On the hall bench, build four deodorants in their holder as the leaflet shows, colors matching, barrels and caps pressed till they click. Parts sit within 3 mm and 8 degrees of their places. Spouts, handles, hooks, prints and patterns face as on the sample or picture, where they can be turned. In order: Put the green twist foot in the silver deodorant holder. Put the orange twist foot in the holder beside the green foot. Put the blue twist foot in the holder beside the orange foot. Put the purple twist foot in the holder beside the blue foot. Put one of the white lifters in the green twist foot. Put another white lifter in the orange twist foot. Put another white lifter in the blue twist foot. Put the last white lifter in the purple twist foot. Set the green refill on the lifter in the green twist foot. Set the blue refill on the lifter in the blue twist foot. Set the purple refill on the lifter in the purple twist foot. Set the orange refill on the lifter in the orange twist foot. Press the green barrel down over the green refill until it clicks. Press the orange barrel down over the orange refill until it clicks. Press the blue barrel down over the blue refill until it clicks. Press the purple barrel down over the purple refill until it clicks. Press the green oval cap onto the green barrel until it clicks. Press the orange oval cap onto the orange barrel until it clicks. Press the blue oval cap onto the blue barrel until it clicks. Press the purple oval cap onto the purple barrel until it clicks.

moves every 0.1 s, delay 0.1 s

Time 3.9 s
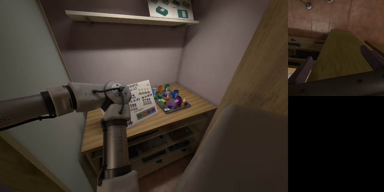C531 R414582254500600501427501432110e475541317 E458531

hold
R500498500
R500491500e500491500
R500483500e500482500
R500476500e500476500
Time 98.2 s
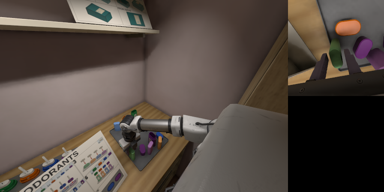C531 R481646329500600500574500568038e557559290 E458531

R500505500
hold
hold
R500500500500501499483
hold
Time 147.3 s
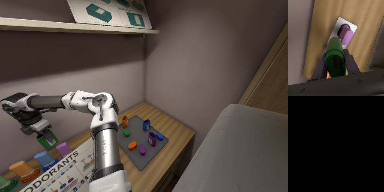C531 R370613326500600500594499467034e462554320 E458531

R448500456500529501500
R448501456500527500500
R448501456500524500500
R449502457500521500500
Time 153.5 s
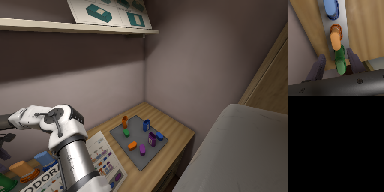C531 R346621304499600500563501422049e436557308 E458531

R555501543500492499500
R554501542500492499500
R554501542500491500500
R554500542500491500500
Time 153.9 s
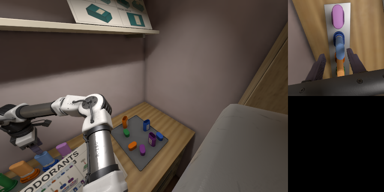C531 R369622322499600501571501429049e458554319 E458531

R554500543500491499500
R554500543500491499500
R554501542500490499500
R555501542500490500500
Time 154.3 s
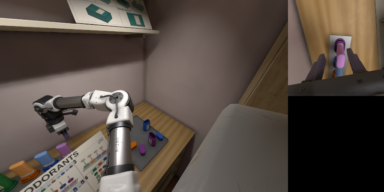C531 R391622340499600501580501440049e479553323 E458531

R554500542500491500500
R554500543500491500500e539508500
R554500542500491499500e535509499
R555501542500491499500
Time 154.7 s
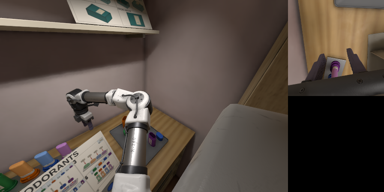C531 R414622357499600500587501451049e497555324 E458531

R555501542500492499500
R555500542500492500500
R554500542501492500500
R554501542501493500500
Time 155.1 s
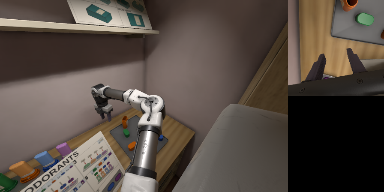C531 R437622375499600500593501462049e510559322 E458531

R550505539500495499500
R543511533500496499500
R529519522500497499500
R513525511501498500500
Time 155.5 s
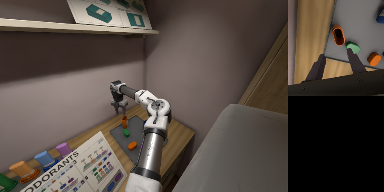C531 R457624391499600500595500470049e515563322 E458531

R502521503
R500511500
hold
hold
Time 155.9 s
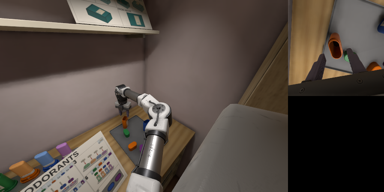C531 R461632393499600500596501472049e516567322 E458531

R499501500
R498511500500499500500
R497523500500498500500
R498533500500498499500
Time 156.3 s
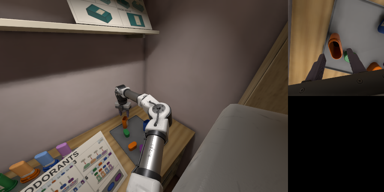C531 R460633393499600500596501472049e516568323 E458531

R499536500
R500530500500499500500
R501520500
R501510500
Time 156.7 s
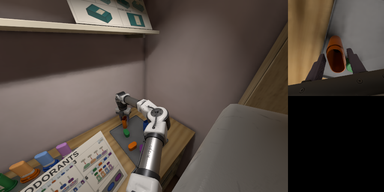C531 R460647393500600500597500474049e515574324 E458531

hold
hold
R500500500500500500475
hold
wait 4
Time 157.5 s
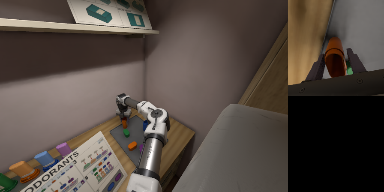C531 R460650393500600500597500475049e515576324 E458531

hold
hold
R499498500
R499487500
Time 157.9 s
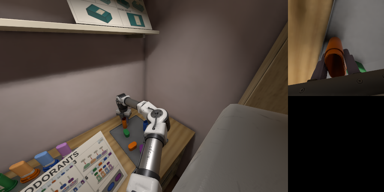C531 R460649393500600500597500475035e515576324 E458531

R499472500500501500500
R499454499500503500500
R497442497500504500500
R491437493500505500500
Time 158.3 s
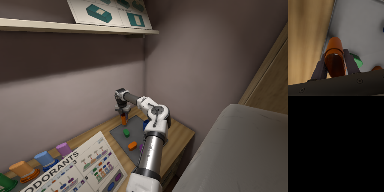C531 R459636393500600500596500472035e516570323 E458531

R486442489499506500500
R478457483499506500500
R471474478500506500500
R461490470500507500500
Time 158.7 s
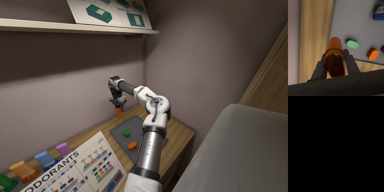C531 R453615388500600500593500464035e513558321 E458531

R453497464500508500500
R448500460499509500500
R447500459499509501500
R447500458500509501500
